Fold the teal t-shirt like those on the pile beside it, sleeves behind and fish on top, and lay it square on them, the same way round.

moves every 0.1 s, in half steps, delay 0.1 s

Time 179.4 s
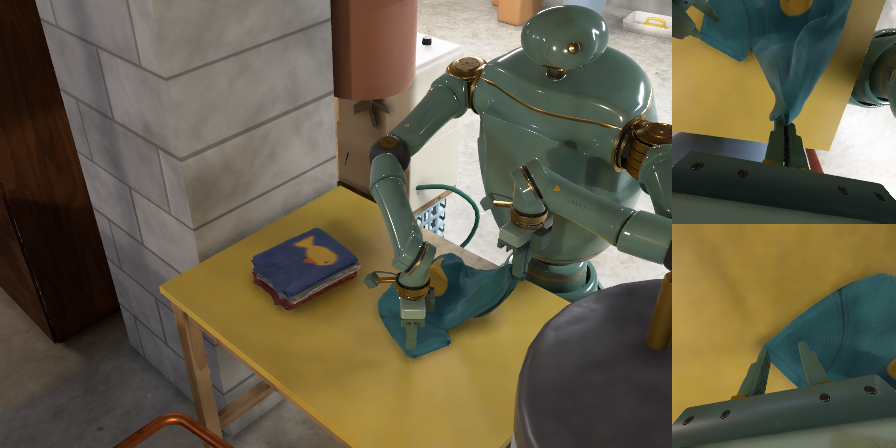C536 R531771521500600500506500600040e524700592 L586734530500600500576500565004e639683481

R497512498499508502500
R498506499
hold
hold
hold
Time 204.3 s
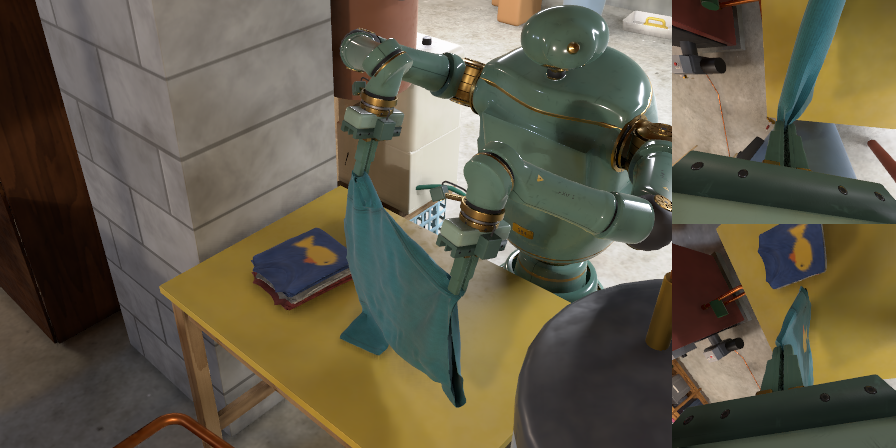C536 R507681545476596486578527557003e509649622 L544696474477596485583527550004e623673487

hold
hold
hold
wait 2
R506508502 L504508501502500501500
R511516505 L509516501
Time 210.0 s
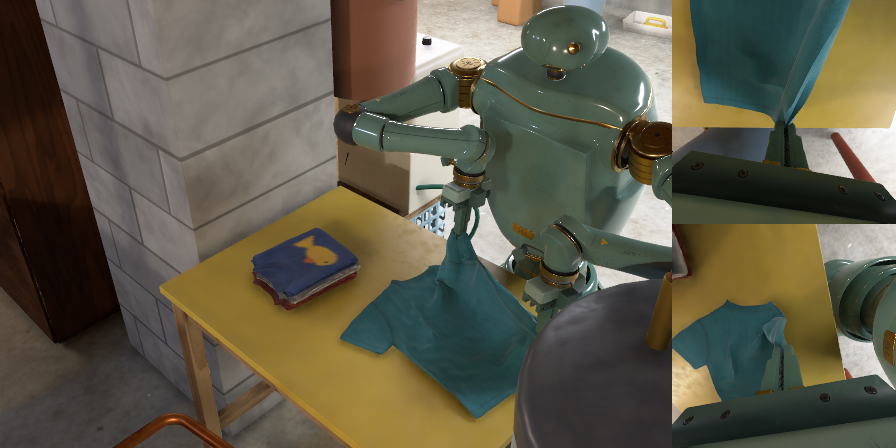C536 R563742578495600496578507563003e504692616 L595750503494600497586507550004e667697482

R504500493502498497500 L521522504502498497500
R503500495502498497500 L521522504503500495500
R502498494502498497500 L518522505
R502498494502500497500 L517522507501498496500
R502500494502500497500 L517520507502498497500
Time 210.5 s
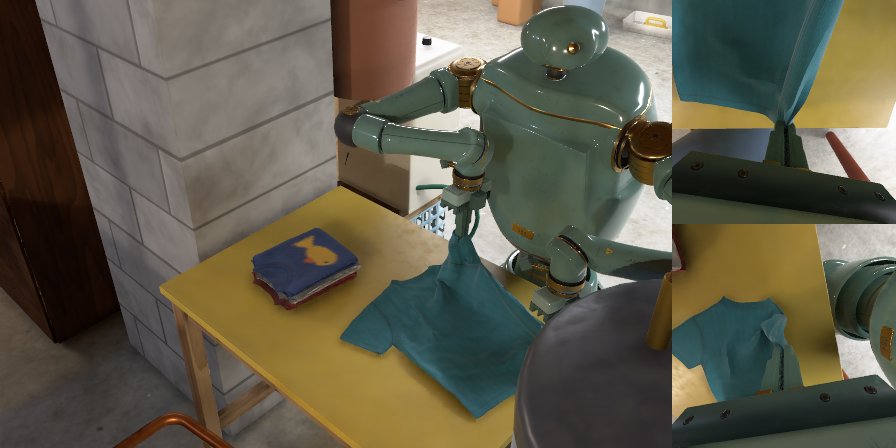C536 R564742576497600499577503564003e504692615 L600756504497600499586503551004e670699483

R502500494502498497500 L516518505502498497500
R500498493502498497500 L516518505502498497500
R500498493 L513516506
R499498497501500498500 L508508503501500498500
L503502502
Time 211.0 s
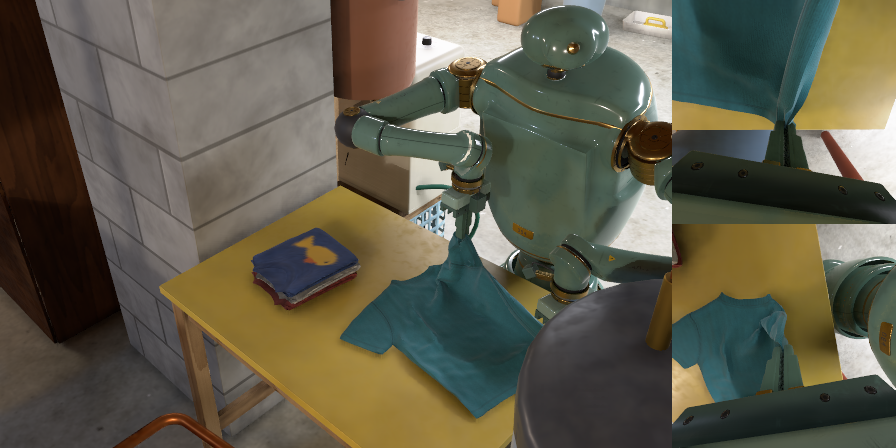C536 R564742574500600500577500564003e504693615 L603761505499600500585501552004e672700484

R502500501
R502500501
hold
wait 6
R510500499 L505500496
R518500498 L510500492499502497500
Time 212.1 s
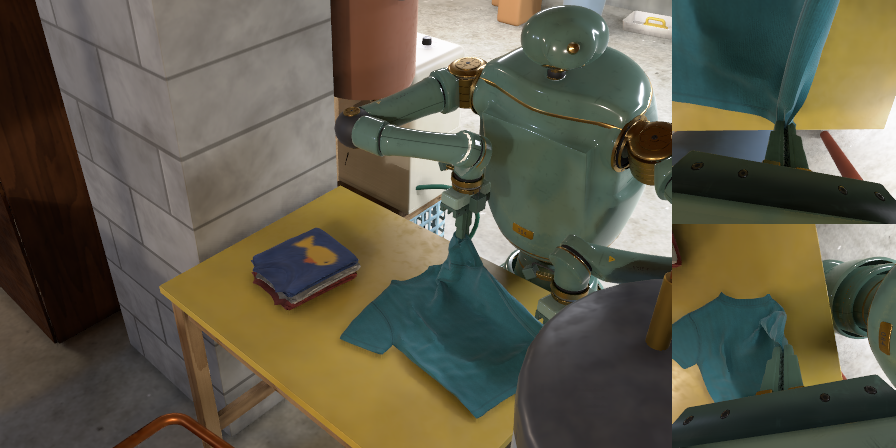C536 R565742574500600500577500564003e505693614 L603761505500600500586500552004e673700484

R523500494 L515500488
R523502494 L513500487
R522502493498502499500 L513500487
R518502490 L513500487
R515502488500502500500 L512502489500502500500
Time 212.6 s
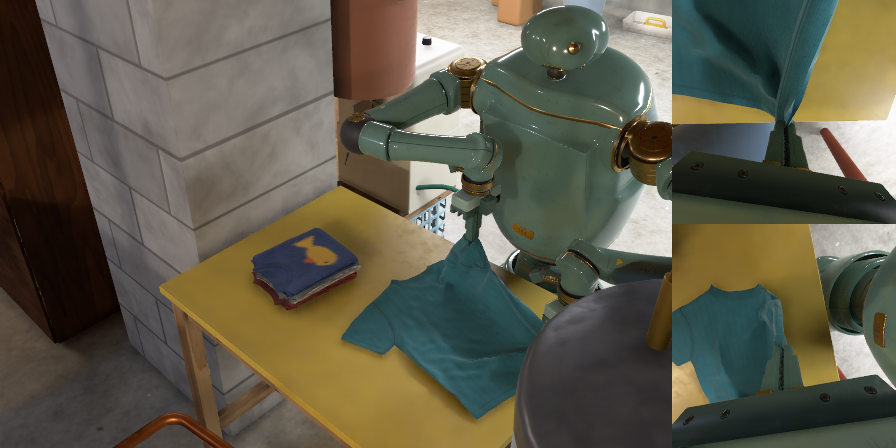C536 R570743572500600500577500563003e508694609 L607761502501600500586500551004e676699485

R514502490500504500500 L510502488
R508502491 L509502489
R504504491500504500500 L508502491
R499504490501504498500 L504502491501502498500
R494502487502504497500 L499500490502502497500
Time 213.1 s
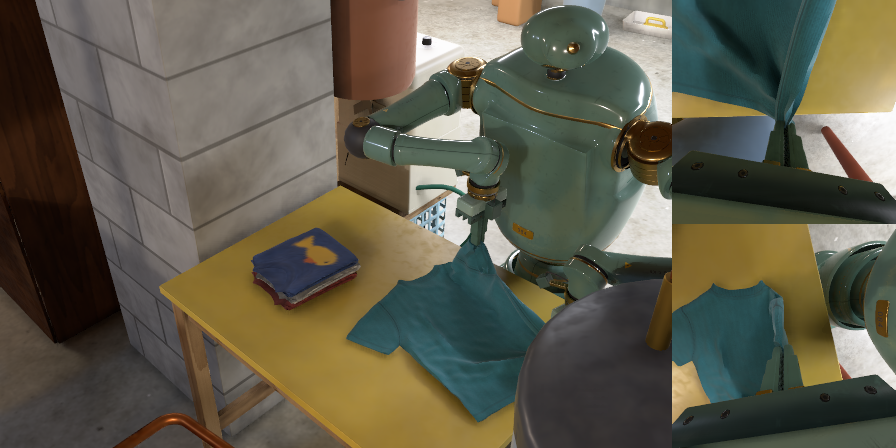C536 R572744569500600500579500561003e510695606 L609762499501600500587499550004e679698485

R490502486501504496500 L498500492502502497500
R489502488501504496500 L498500492501502496500
R493502493
hold
hold
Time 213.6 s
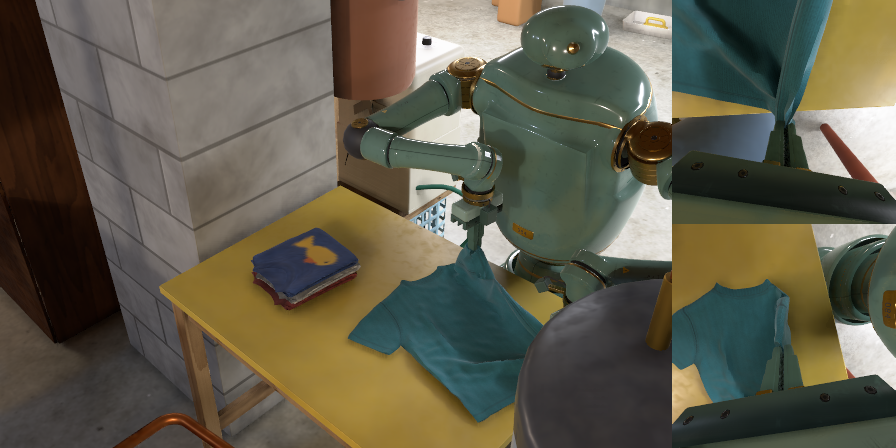C536 R570744567503600501581497559003e509696608 L608762497503600501587496549004e677698485

hold
L500500500
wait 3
R497502498504502498500 L500500500501500498500
R490506493505504496500 L498502499505502496500
R487508491504506493500 L497504501504502493500
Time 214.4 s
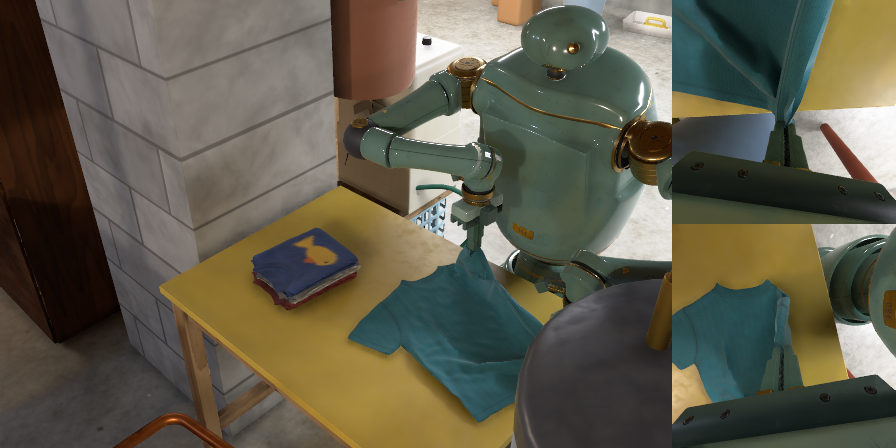C536 R569745566504600503581495558003e509697608 L608762497504600502587495549004e677699485

R486510493503506492500 L497504501504500493500
R486510493503506492500 L497504501503500492500
R485512490504506493500 L497504501503500492500
R483512489504504493500 L496506499503500492500
R483514489504504493500 L497506501504500493500
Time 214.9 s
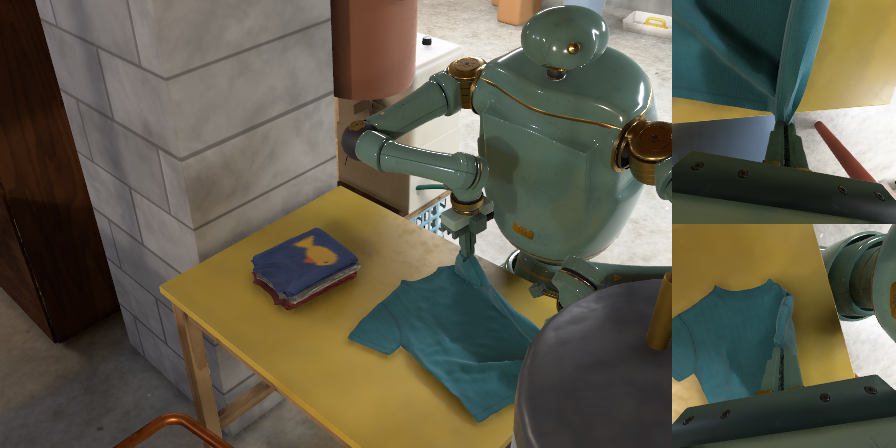C536 R565748564511599506584488553003e508700611 L607764497511599505587488548004e672700484

R484514492503504492500 L498506499503500492500
R482516491503502492500 L498506499503500492500
R482518491504502493500 L497504501503500492500
R482520491504502493500 L497504501504500493500
R484520492504502493500 L497506501505500492500
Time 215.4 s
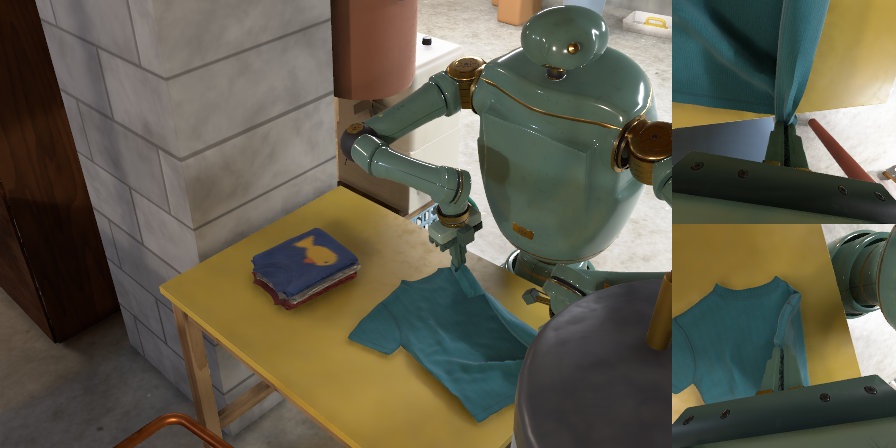C536 R561752561518598510584480551003e507703614 L606765496517598509586481547004e668701483

R484518492503502492500 L497506501504500491500
R481520492503504492500 L496506499503500492500
R481520492504504493500 L497506501503500492500
R484520492504502493500 L497506501504500493500
R485520490504502493500 L498506499504500493500
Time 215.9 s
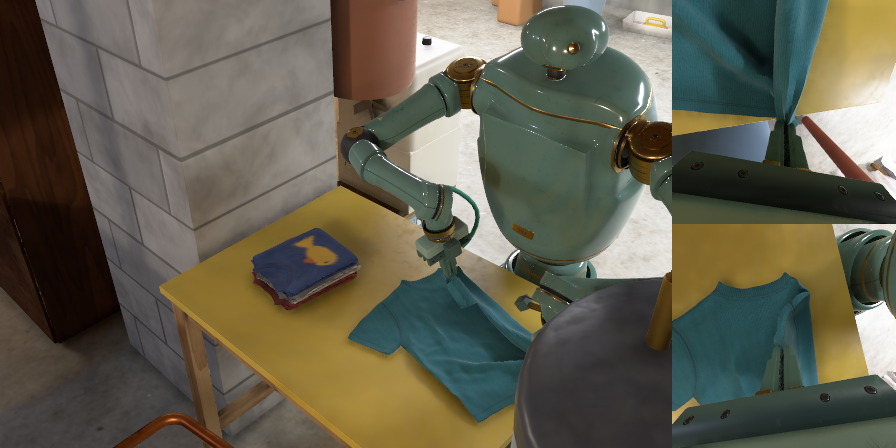C536 R556758558525596513583472548003e508706615 L605767496525596512584472547004e663703483

R486522493504504493500 L497506501504500493500
R487522494504504493500 L497506501503500492500
R487520494504502493500 L497504501503500492500
R487520494503502495500 L497504501503500492500
R489520495503502495500 L500506500503500492500
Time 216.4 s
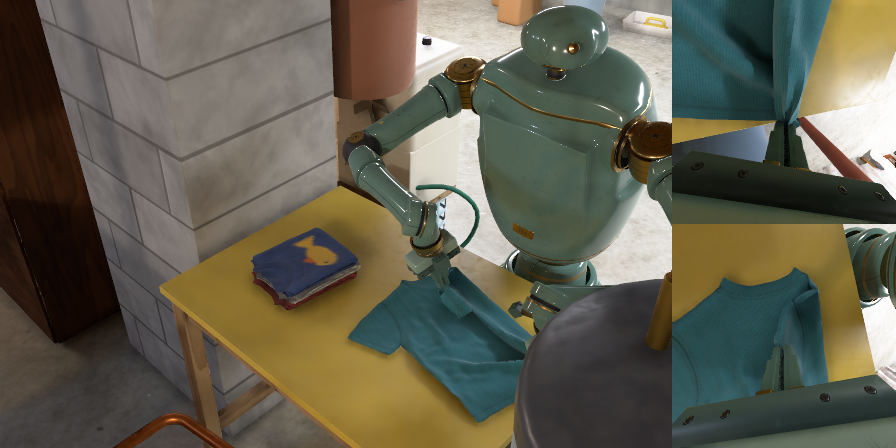C536 R552764556531594516582465545003e509709615 L604769496531594516582465545004e658704483

R491520496503502495500 L500506500503500495500
R492518497503502495500 L497506501503500495500
R493518496503502495500 L499506502503500495500
R494516498503502495500 L500504500502500494500
R496514499503502495500 L500504500502500494500
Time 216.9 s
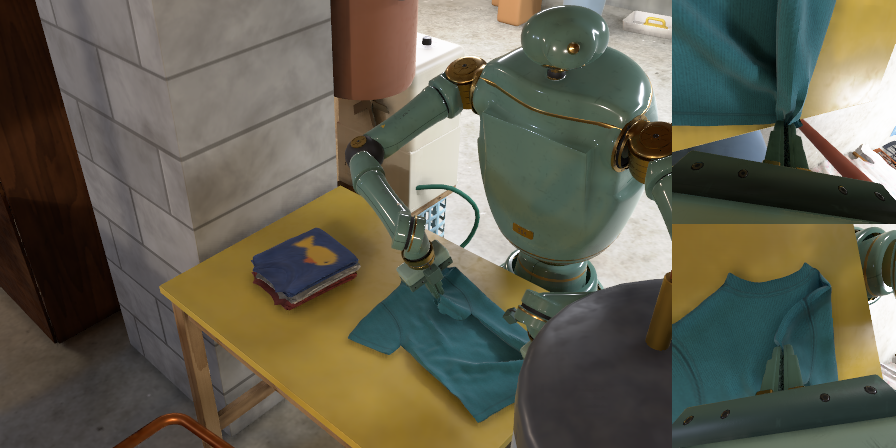C536 R549769555536591519581459542003e510711614 L604771496536591519580460544004e655705483

R497508501
hold
hold
R500500500500500500510 L500498500499500502510
R498500499498498499517 L498498499499500502516
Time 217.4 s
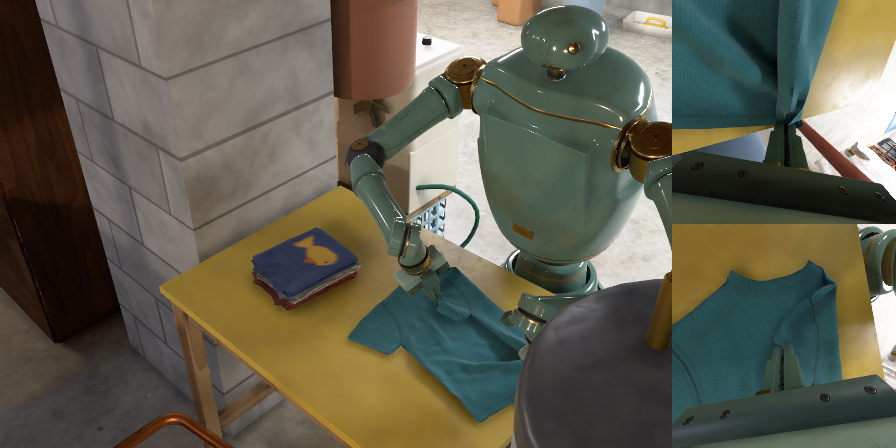C536 R549771555538591520581458541008e511712614 L604771496537591519579458544013e654705483

R497500498 L497498498
R492496497499500502508 L492496497500500500509
R489494495 L489492495
R486490493500500500504 L486488493500500500503
R481482490499500502500 L479482491499500502500
